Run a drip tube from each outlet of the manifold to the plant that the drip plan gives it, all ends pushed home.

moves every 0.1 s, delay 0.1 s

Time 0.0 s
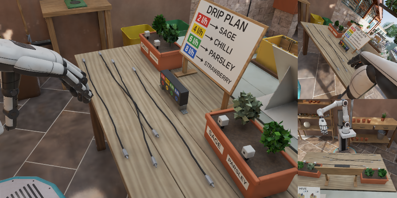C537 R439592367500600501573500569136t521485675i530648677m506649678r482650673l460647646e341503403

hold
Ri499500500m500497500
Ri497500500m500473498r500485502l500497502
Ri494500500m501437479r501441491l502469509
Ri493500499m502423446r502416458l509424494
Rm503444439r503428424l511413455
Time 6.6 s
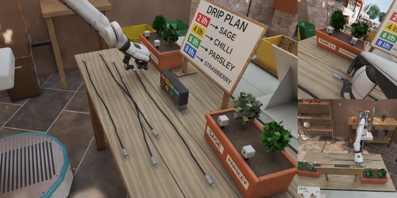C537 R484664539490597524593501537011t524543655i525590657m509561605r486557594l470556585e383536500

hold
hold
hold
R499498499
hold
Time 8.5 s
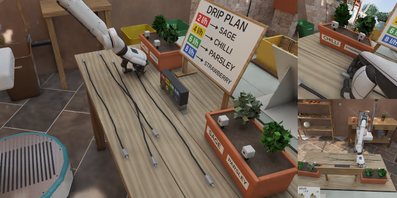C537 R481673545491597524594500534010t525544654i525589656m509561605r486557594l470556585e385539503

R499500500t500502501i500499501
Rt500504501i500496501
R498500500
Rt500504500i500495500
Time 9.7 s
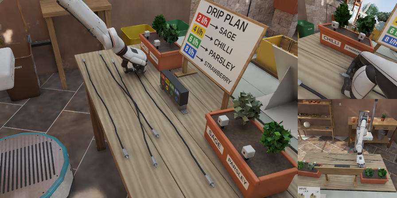C537 R480673545491597524594500535000t525551653i526581656m509562601r486557591l470556582e385539503

Rt500508497i501491496m500500495r500500496l501501496
Rt500504499i500495499m500500496r500500496
Rt500503499i500496499m500500496r500501496l500501497
R499498500m500500496r500501496l500501497
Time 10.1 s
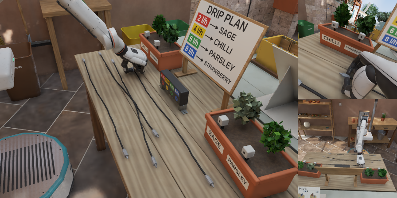C537 R481673545491597524594500534000t525551654i526581656m509562596r486557587l470557578e385539503

R499490500500501500500m500500496r500501496l500501497
R499479501500502500500m500500496r499501496l500501497
R499468504499505501500i501495498m500501497l500501497
R498464507499508502500t501506498i501494497r499502498
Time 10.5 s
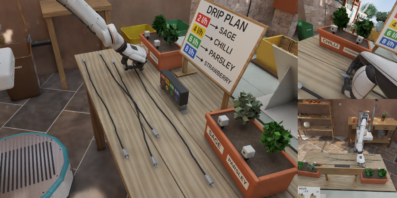C537 R480665546491597524595501531000t525550654i526581656m509562591r486559581l469559574e381534504

R498465509499509503500t501507498i501493497m500502498r500502498l500501499
R498472509499509504500t501508497i501492496
R498475509499510504500t501509496i502491495r500502499
R498476510499510504500t501510496i502490495
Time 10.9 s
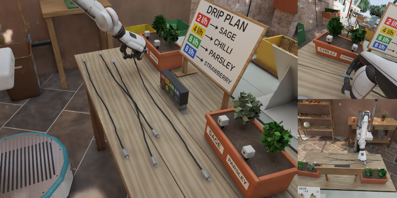C537 R480653550490596525598506516000t525551654i526580656m509564589r486560580l469560572e374527506

R497480510499510504500
R497486511499511504500t502511495i502489495
R498489511499512504500
R498490512500513504500
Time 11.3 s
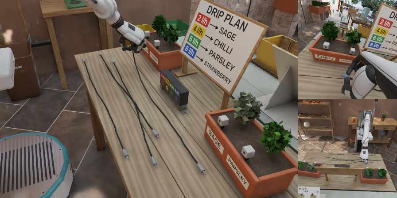C537 R479647554489596526599511502000t525551654i526580656m509564589r486561580l469560573e371525508

R498492514500515505500
R497495516500518507500
R497496518501521507500
R496496519501523507500
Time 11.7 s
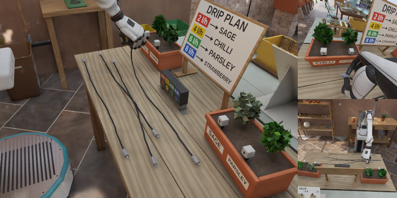C537 R478644560487594530595520477000t525551654i526580656m509564589r486561580l469560573e370524513

R496495520502523507500
R496495520503524508500
R495495520504524508500
R494495521505524507500
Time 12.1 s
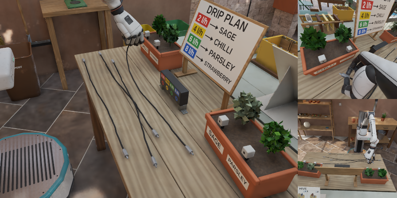C537 R477641570490591540575533443000t525551654i526580656m509564589r486561580l469560573e371528520

R494495521505524506500
R494496520506523506500
R495496519506522505500
R496497518506521505500
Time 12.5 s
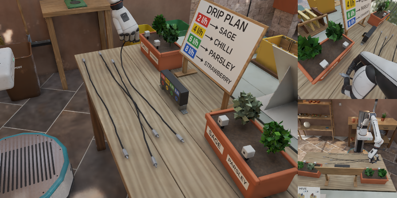C537 R476640579498587549552543426000t525551654i526580656m509564589r486561580l469560573e371530524

R500500516505517504500
R507504512504510502500
R508506508502505501500
hold
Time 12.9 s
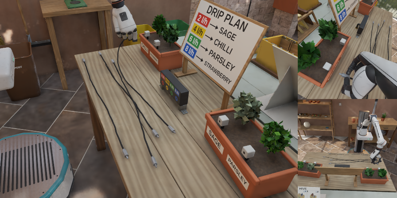C537 R478641586506584554531549419000t525551654i526580656m509564589r486561580l469560573e374536529

R500499500t502509497i502491496
Rt502506498i501495498r500500499l500500499
R500499499501500500500t501504498i500496498
Rt501505498
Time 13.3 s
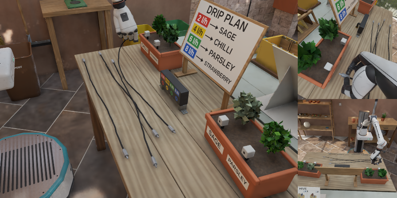C537 R478641586506584554531550419000t525550654i526580657m509564589r486561579l468560572e375536529

R499499499l501500500
hold
hold
hold
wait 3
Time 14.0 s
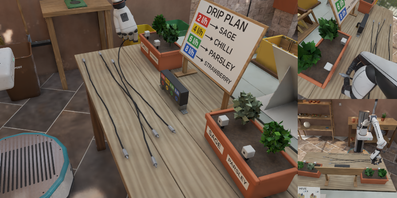C537 R478641586506584554531550419001t525550654i526581657m509564589r486561579l469560572e374536529

hold
hold
hold
hold
hold
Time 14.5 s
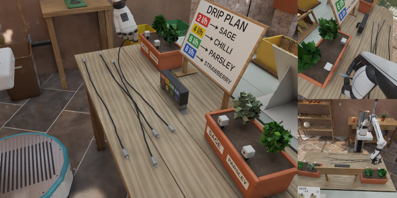C537 R478641586506584554531550419001t525550654i526581657m509564589r486561579l469560572e374536529

hold
hold
hold
hold
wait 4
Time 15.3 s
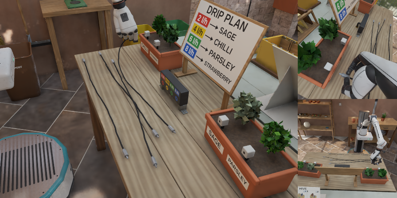C537 R478641586506584554531550419001t525550654i526581657m509564589r486561579l469560572e374536529

hold
hold
hold
hold
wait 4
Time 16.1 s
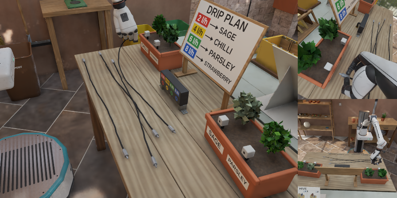C537 R478641586506584554531550419001t525550654i526581657m509564589r486561579l469560572e374536529

hold
hold
hold
hold
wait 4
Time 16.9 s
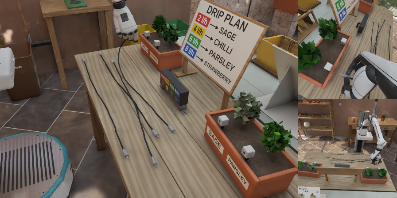C537 R478641586506584554531550419001t525550654i526581657m509564589r486561579l469560572e374536529

hold
hold
hold
hold
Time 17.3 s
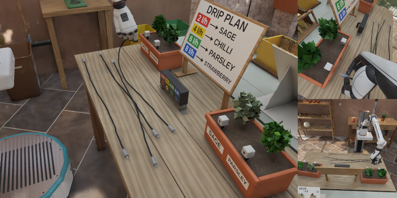C537 R478641586506584554531550419001t525550654i526581657m509564589r486561579l469560572e374536529

hold
hold
hold
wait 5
R505498500499502501500
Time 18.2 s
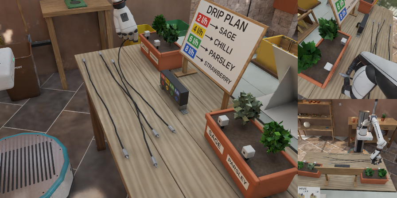C537 R478641586506584554531550419001t525550654i526581657m509564589r486561579l469560572e374536529

R511497502498503503500
R514497503498503505500t502506498i501495497
R513498502499504504500t502507497i501493496
R510499502t502508497
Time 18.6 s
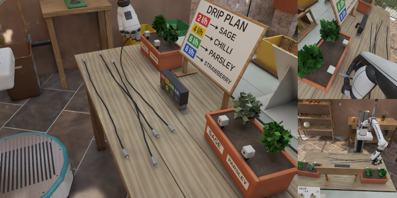C537 R484640587504585552524549417000t525550654i526580656m509564589r486561579l469560572e380545531

R507499502500501501500t502509496i501492496
R506498502t502508497i501493497
R506499501t502505498i501495498
R504499501
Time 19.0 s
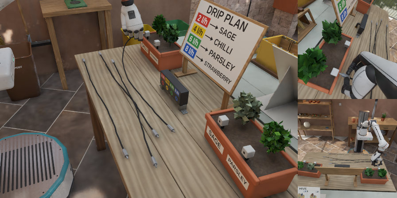C537 R487640588504586551523549416000t525551654i526580657m509564589r486561579l469560572e383550532

R503499500
hold
hold
hold
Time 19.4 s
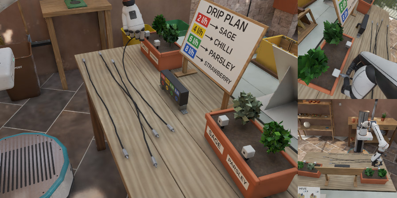C537 R488640589504586552523550416000t526551654i526580657m509564589r486561579l469560572e383551533

hold
hold
hold
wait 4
R501499500t501506498i501494497r499500501l501500501
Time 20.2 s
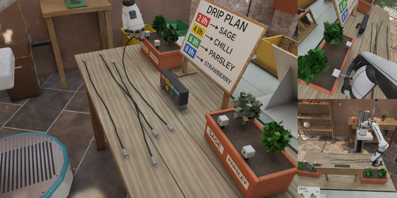C537 R488640589504585552523550416000t526551654i526580657m509564589r486561579l469560572e383551533

R502499500t502509496i502491495m500500501
R502499500t502512495i502488494
Rt503514493i503486492
R502498500t503516492i503484491r500500499
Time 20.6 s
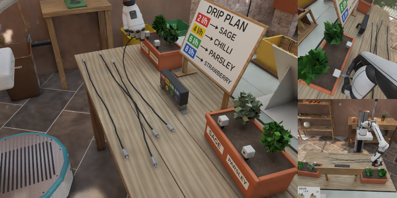C537 R488640589504586552523550416000t525551654i526580656m509564590r485561580l469560573e384552533

R502498500500500499500t504519491i504483490m500500499
R504498501498501499500t504521489i504481488
R505498502496502498500t504522489i504480488
R506498503496502498500
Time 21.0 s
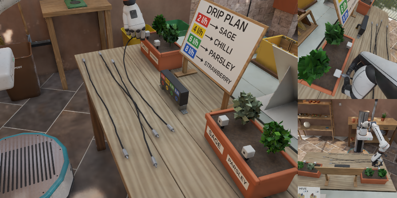C537 R489640589505587550523548415000t525552654i526580656m509564589r485561580l469560573e384554534

R507497504496501498500
R507498503495500498500
R506498501495500497500t504521488i504479487
R505498501495500497500
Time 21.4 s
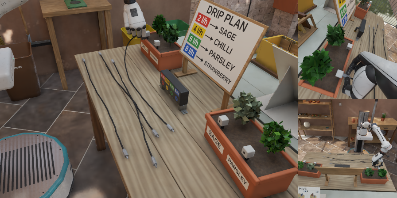C537 R491640590508590544522541412000t523552654i526580657m509564589r485561580l469560573e385560537

R504498501495500498500
hold
R503498501499499499500
hold
